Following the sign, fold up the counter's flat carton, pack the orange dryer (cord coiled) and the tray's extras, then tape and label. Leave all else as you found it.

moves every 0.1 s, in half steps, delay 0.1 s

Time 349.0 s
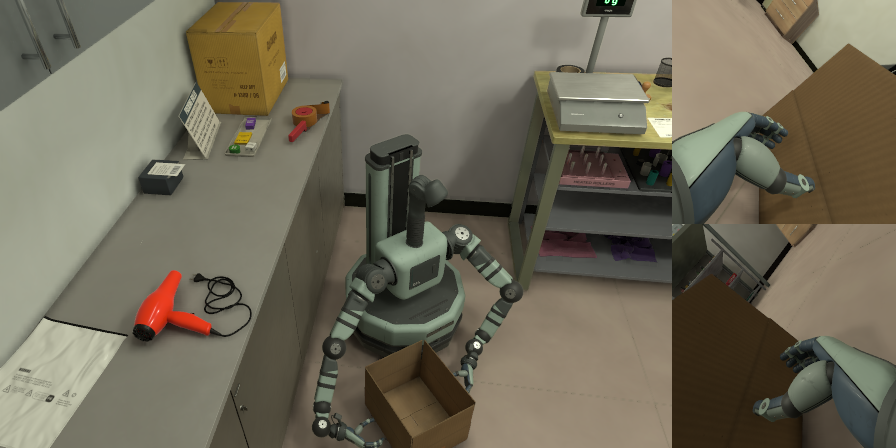C540 R510948485590500544542535416062t513502604i518577605m503576605r489577602e473901544 L588947525411501454456466583062t512498604i518424605m503424605r489423602e652893598

R530524524 L474524489
R527514519 L474514489
R523504512 L478506490
R519504509 L482502493
hold
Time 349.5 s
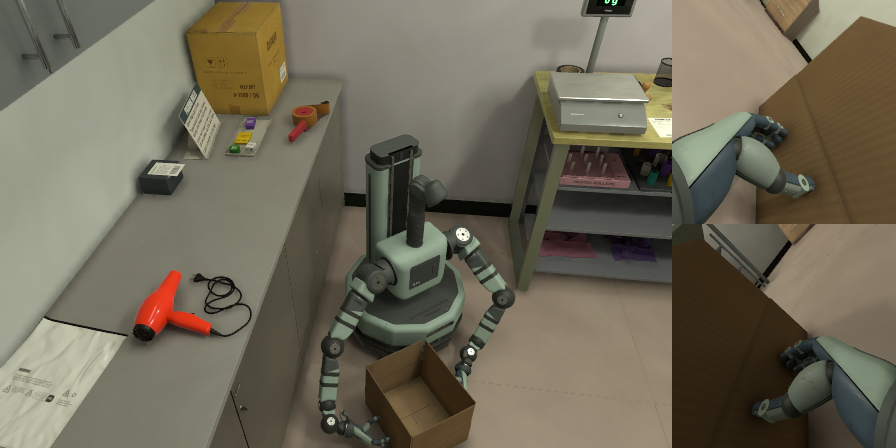C540 R517954490590501543540534415063t513500604i518577605m503576605r489577602e472902546 L583953523411500454457466583063t513499604i518424605m504425604r489423602e646899597

Rt500502501 L481500497m499497501
Rt500503501m501501501 Lt499497500
Lt499496501m499496502
R518500507 L480496498i500499500
R518484507 L482482499t499495501m499495502
R523468508t499504500m500502501 L485464500
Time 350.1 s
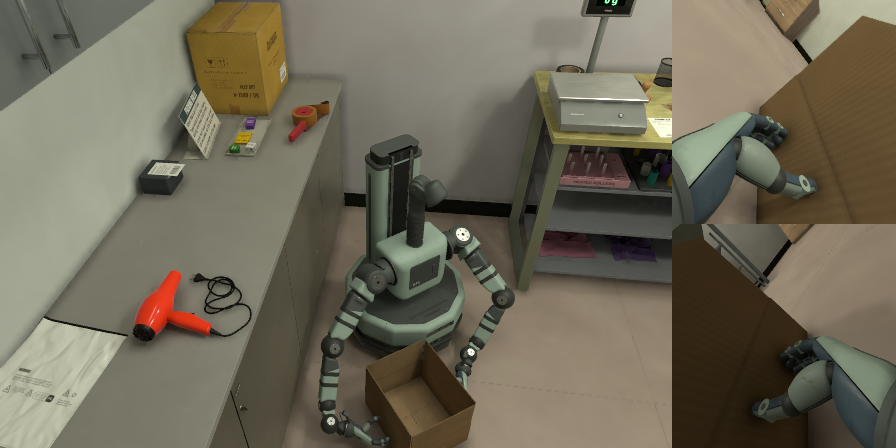C540 R517954491590501544541535415064t513500605i518577605m503576605r489577602e472902546 L583953522411500454456466583063t513500604i518423605m504425605r489423602e646899597

R536456509 L497448499t500496500
R553454512 L514446503500500500500m499496501
R566454513t501504501 L526448506500498500500
R572456515499498498500t502504501 L532450508m500498501
R573456515499496498500 L534452508499498503500t503500501m500499500
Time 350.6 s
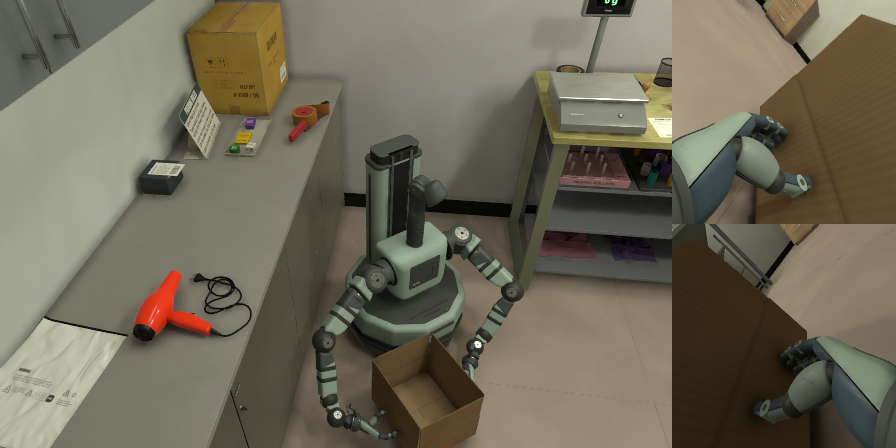C540 R525943491590501544541534415063t511501604i518577605m503577605r489577602e464889544 L590942524412501453455466583061t510496604i518423605m503421606r489423602e654889598

R573456515m501500501 L534452508499498503500m500501500
R566462513500498500500 L526458506t504501501
R556470514500498500500t502504501 L517464504500498500500
R540480512t502504500 L502478499t504501500
R526490511
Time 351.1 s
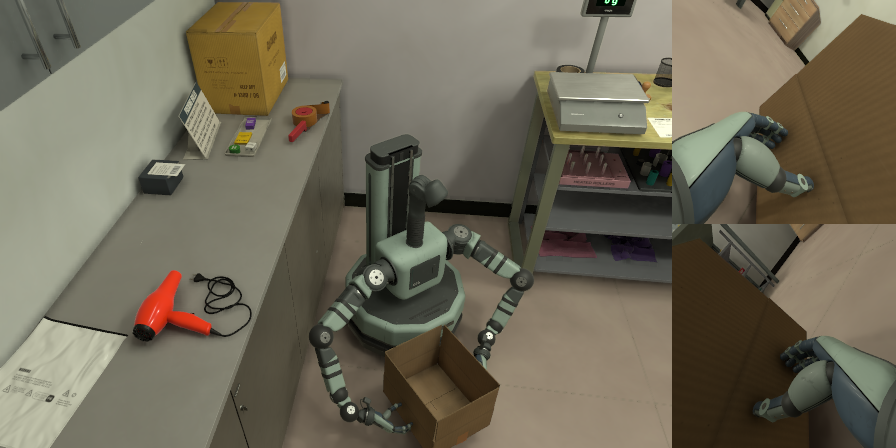C540 R536934492589501546543534416063t512501605i518577605m503577606r489577602e462880541 L601933527413501451454466582062t511497605i518423605m503423605r489423602e662880603

Ri500499500 L483494496t504500500m500499500
Rt501512500i500494500m500496499
R519494509t500515500i500492500m500495499 L483490496m501499501
R519486509t500511500i500496500m500497499e502490499 L483482496e493494494
R518472507t501499500i500503500m500501500r500499500e502476499 L481468495m501500501e493480494
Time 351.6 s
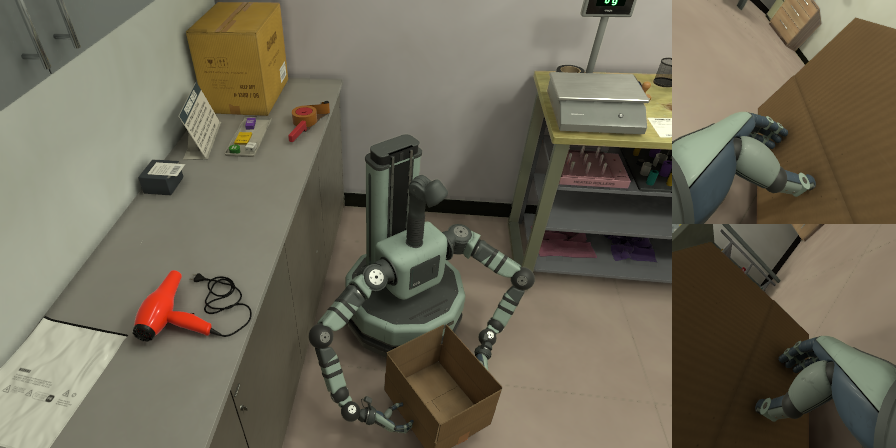C540 R537933492589501547543534417053t511506604i518571605m503574605r489577602e462879541 L602933527413501451453466582062t514497605i518423605m503422605r489423602e663879604

R518460507t503494501i500506500m500503501r500501500e502464499 L479456496t501502500e492468492
R501508502500500500500t503494501e507506497 L501508502500500500500m501502501e495506498
Rt504495501i500505500m500502500r500501500e500526500 Lt500502500e500524500
R501520502t502498500 Lt499501500m500501501
Rt500501500i500501500 Lt498500500m500501500
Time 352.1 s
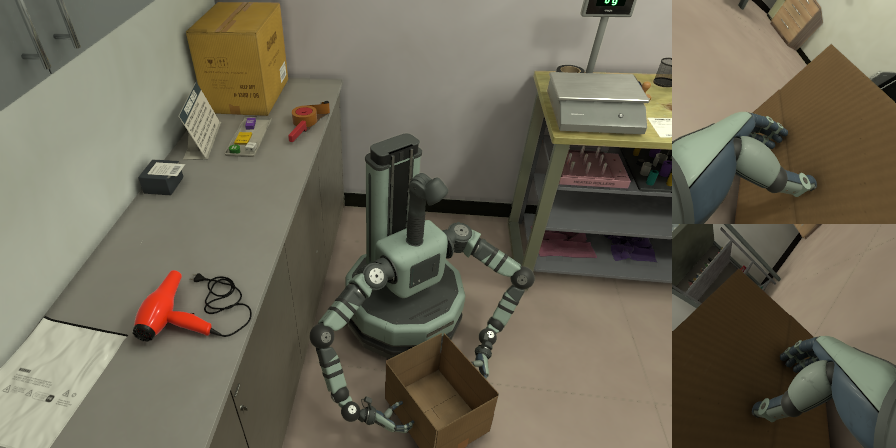C540 R537933493588501547544535417064t513500605i518577606m503577605r489577602e463879541 L602933527413501451453465581063t515498605i518423605m504423606r489423602e663878604

hold
R500496500 L500496500m500500499
R500486500 L500486500
R500474500t500501500 L501474502
R500468500 L501468502
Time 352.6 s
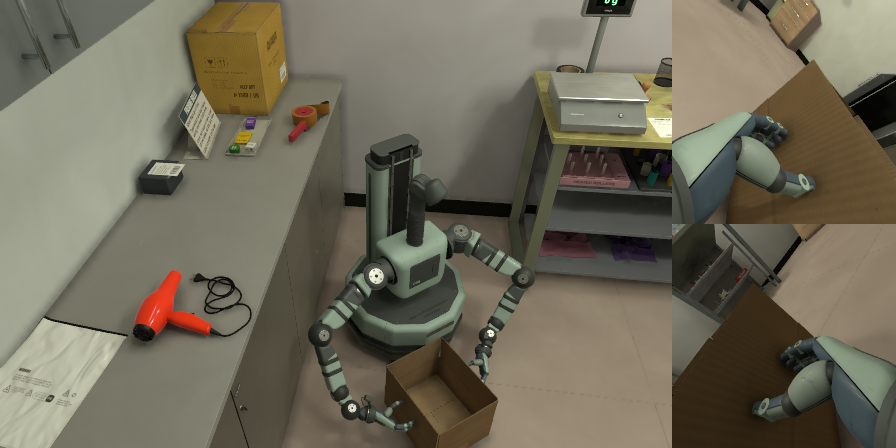C540 R537930493588501547544534417063t513501605i518577606m503577605r489577602e461877542 L602930527413501450453466581063t513498605i518423605m504423605r489423602e664877604

R500470500 L501472502
L502482499
R501494502
hold
hold
hold
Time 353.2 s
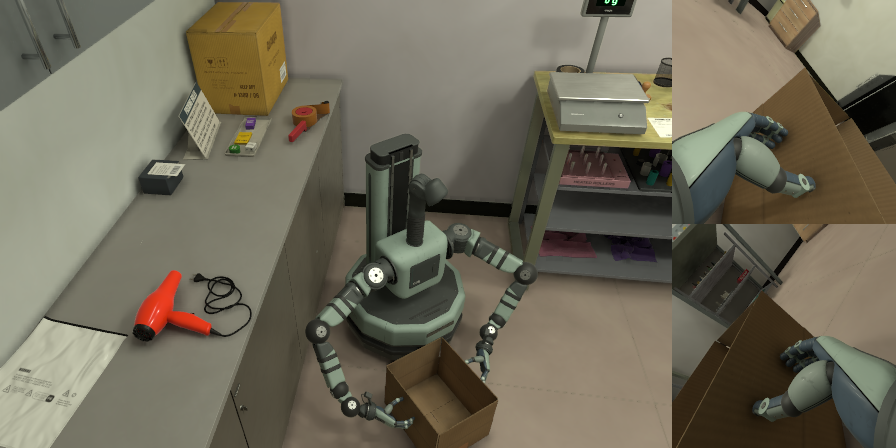C540 R537926493588501547544534417063t513502605i518577606m503577605r489577602e459874543 L602926527413501450453466581063t513498605i518423605m504423605r489423602e665873605

hold
R499498498
hold
R499498498
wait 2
R487498495m500499500 L512498508i500501500m500501500
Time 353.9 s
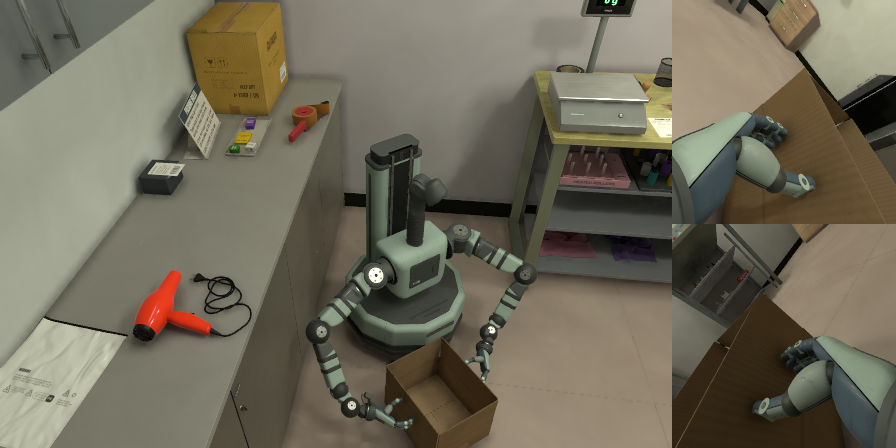C540 R537926492588501547544534417063t513502605i518577606m503577605r489577602e460874542 L602926527413501450453466581063t513498605i518423605m504423605r489423602e665873605

R476498489t500504500i500497500m500496500r500496500 L523498514t500496500i500504500m500504500r500504500
R471490484494496500500t500507500i500493500m500492500r500493500 L529492516496504495500t500492500i500508500m500508500r500507500
R477482481487490501500t500510500i500490500m500490500r500490500 L526486515494510490500t500489500i500510500m500510500r500510500
R485474480478484500500t500511500i500489500m500489500r500489500 L521478513491516484500t500489500i500511500m500511500r500511500
R492468482472478501500t500510500i500490500m500495500r500493500 L513474510490518480500t499500500i500501500m500501500r500506500
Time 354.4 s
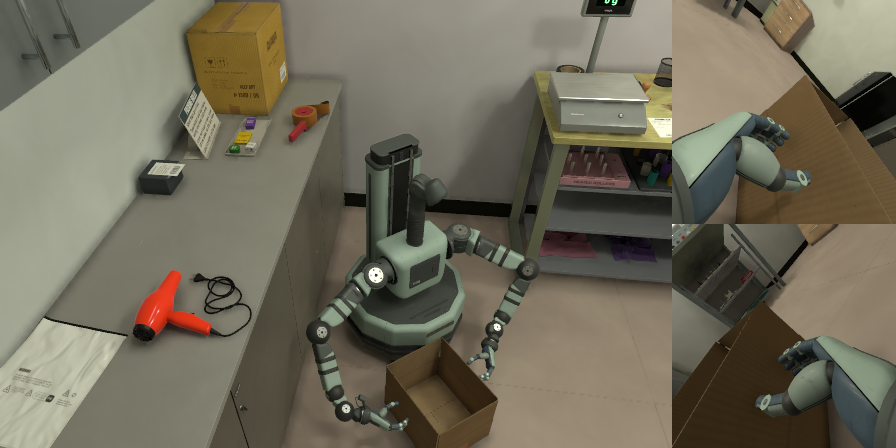C540 R531924488586504551547529417047t513509605i518569606m503568605r489569602e460874542 L608924530411504454455470584046t513490605i518432605m504432605r489431602e668870608

R498466486468476501500t500503500i500495500m500495500r500495500 L507472506488520477500t500487498i500508499m500504499r500506500
R499466487468478501500t500503500i500496500m500496500r500496500 L506470504487522475500t500501500i500502500m500501500r500501500
R502468490468478502500t500504499i500496499m500498499r500497500 L505470502487522475500t500497500i500504500m500505500r500503500
R503466492469478504500t501522494i500487497m500494498 L505472502487522475500t500494499i500503500m500501500
R505466496469478504500t500501500i501500500m500499500 L503474503487524475500t502471491i499515496m500507498
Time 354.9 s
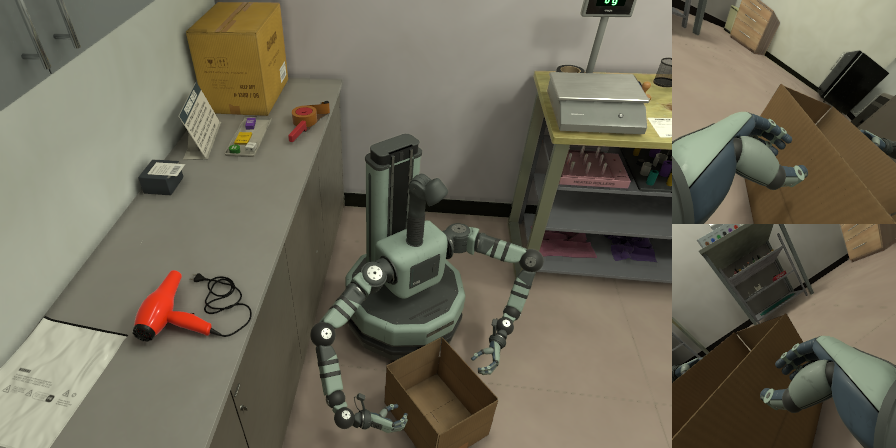C540 R531917485574521563564507423030t513518604i517559605m504561605r489561602e464872538 L609917532407520470468488594034t513484604i518438605m504437605r489438602e669859609

R506470498469478504500i500503501m500500501 L501472502487524475500t500499500i500501500m500502500
R506472500469478504500 L500472500487524475500i500497501
R507472501469478504500 L499472498487524475500
R508472503469478504500i500501500 L499476498487524473500
R510472504469478504500 L497476499487524473500
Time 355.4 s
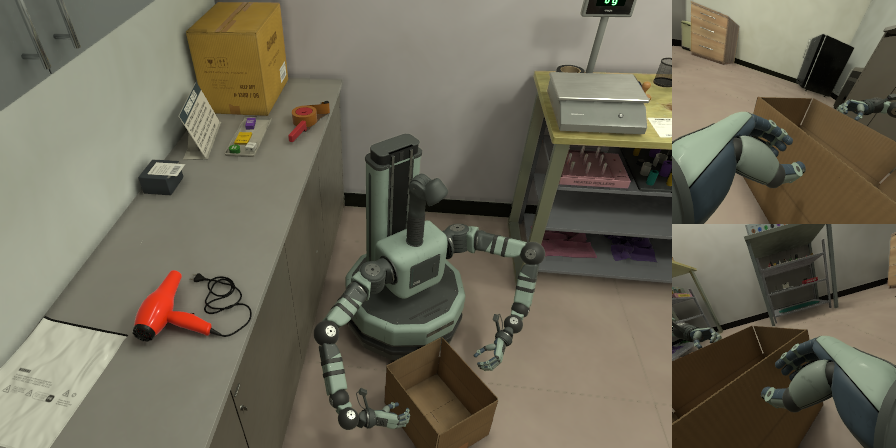C540 R532910485560542568578491438029t513518604i518560606m503560605r489561602e468865533 L610911532409539487487504599028t513481604i517440605m504440605r489439602e668849608

R511474506470478506500 L495476498487524473500
R512476508470478506500 L497476497487524473500
R511478511470478506500 L494478496485524474500
R511480511470478506500 L494478496487524475500
R511480511472478505500 L492482497487524475500
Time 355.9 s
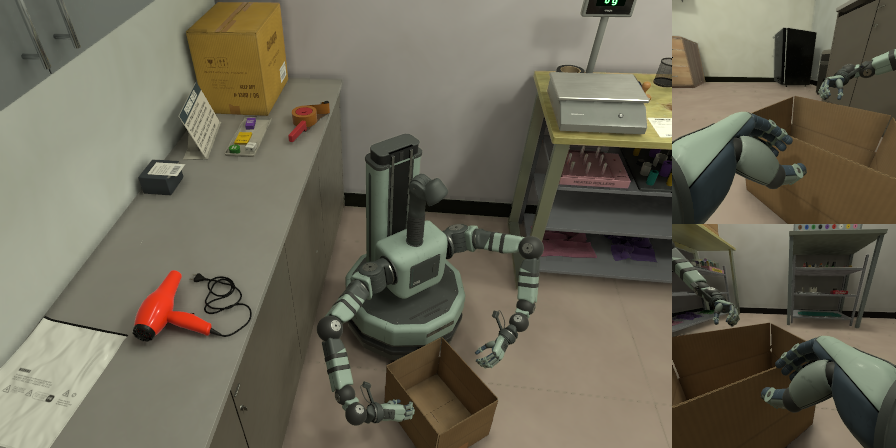C540 R534905487544563564589480458030t513518605i518560605m503560605r489561602e471856531 L609906532419559500512516598030t513482604i517440606m504440605r489439602e664838605

R511480511472478505500 L491482495487524473500
R512484512473478507500 L490484496487524473500
R514484512471476508500 L490482496487524473500
R512486512473476507500 L490486496487524473500
R512488512473478507500 L490488496487524473500
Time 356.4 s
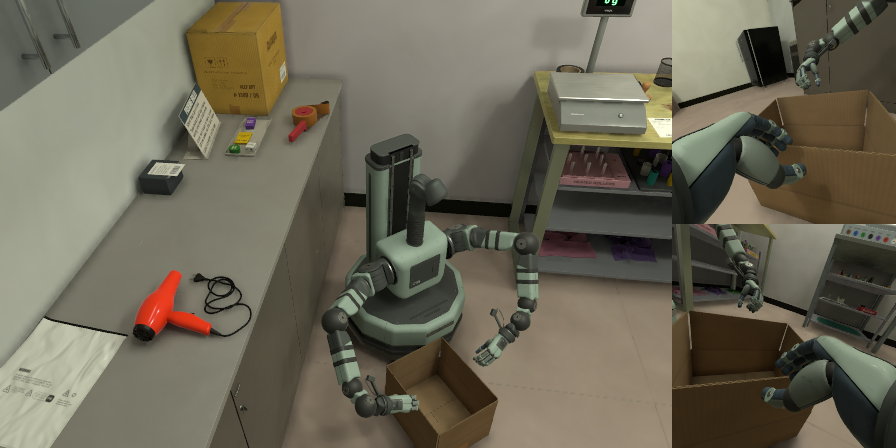C540 R536902489528580553596478483030t513518605i518560605m503560605r489561602e476844529 L607902530437577508537521591030t513482604i517440606m504440605r489439602e657829601

R512490512473478507500 L487488495487524475500
R512490512472476505500 L487488495487524475500
R510492513472476505500 L487490495487524473500
R510494513473476507500 L488494497487524473500
R509494511474476506500 L487494495487524473500
